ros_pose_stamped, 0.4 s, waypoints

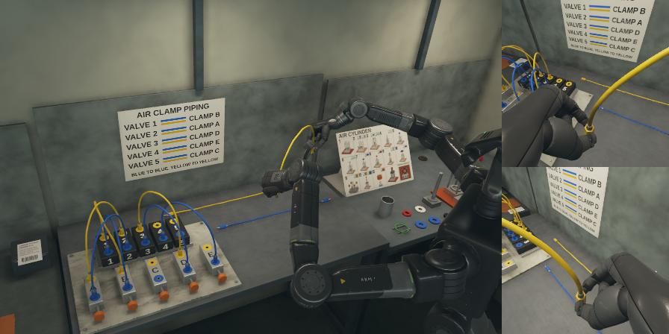R 626 -140 339, -7 54 -84, 99 10 -1, 1, tips 14 35 124, 17 58 126, 7 45 63, -10 43 55, -22 42 51. L 554 179 339, 18 -51 -84, -94 -33 0, 1, tips 15 -36 124, 15 -60 126, 7 -45 62, -10 -43 56, -22 -42 51. Base. Camera -82 1141 1110, 53 -67 -52, -77 -64 5
right_pose: {position: {x: 0.6261, y: -0.1403, z: 0.3388}, orientation: {x: -0.643, y: -0.712, z: -0.185, w: 0.213}}
right_gripper: {position: 0.0012}
right_thumb: {thumb_x: 0.0138, thumb_y: 0.0353, thumb_z: 0.1237}
right_index: {index_x: 0.0169, index_y: 0.0578, index_z: 0.1261}
right_middle: {middle_x: 0.0066, middle_y: 0.0450, middle_z: 0.0628}
right_ring: {ring_x: -0.0105, ring_y: 0.0432, ring_z: 0.0554}
right_little: {little_x: -0.0220, little_y: 0.0419, little_z: 0.0507}
left_pose: {position: {x: 0.5544, y: 0.1788, z: 0.3392}, orientation: {x: 0.784, y: -0.553, z: 0.230, w: 0.163}}
left_gripper: {position: 0.0010}
left_thumb: {thumb_x: 0.0148, thumb_y: -0.0365, thumb_z: 0.1243}
left_index: {index_x: 0.0155, index_y: -0.0602, index_z: 0.1258}
left_middle: {middle_x: 0.0069, middle_y: -0.0447, middle_z: 0.0623}
left_ring: {ring_x: -0.0103, ring_y: -0.0433, ring_z: 0.0558}
left_little: {little_x: -0.0220, little_y: -0.0416, little_z: 0.0507}
base: {forward: 0.0000, left: 0.0000, turn_left: 0.000}

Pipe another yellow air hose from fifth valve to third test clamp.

right_pose: {position: {x: 0.6413, y: -0.1324, z: 0.3428}, orientation: {x: -0.621, y: -0.712, z: -0.213, w: 0.249}}
right_gripper: {position: 0.0000}
right_thumb: {thumb_x: 0.0168, thumb_y: 0.0503, thumb_z: 0.1187}
right_index: {index_x: 0.0189, index_y: 0.0418, index_z: 0.1201}
right_middle: {middle_x: 0.0066, middle_y: 0.0450, middle_z: 0.0618}
right_ring: {ring_x: -0.0107, ring_y: 0.0435, ring_z: 0.0552}
right_little: {little_x: -0.0215, little_y: 0.0418, little_z: 0.0507}
left_pose: {position: {x: 0.5597, y: 0.1702, z: 0.3421}, orientation: {x: 0.784, y: -0.527, z: 0.272, w: 0.183}}
left_gripper: {position: 0.0000}
left_thumb: {thumb_x: 0.0158, thumb_y: -0.0525, thumb_z: 0.1184}
left_index: {index_x: 0.0183, index_y: -0.0431, index_z: 0.1199}
left_middle: {middle_x: 0.0069, middle_y: -0.0448, middle_z: 0.0623}
left_ring: {ring_x: -0.0108, ring_y: -0.0437, ring_z: 0.0551}
left_little: {little_x: -0.0214, little_y: -0.0411, little_z: 0.0503}
base: {forward: 0.0002, left: 0.0001, turn_left: 0.000}
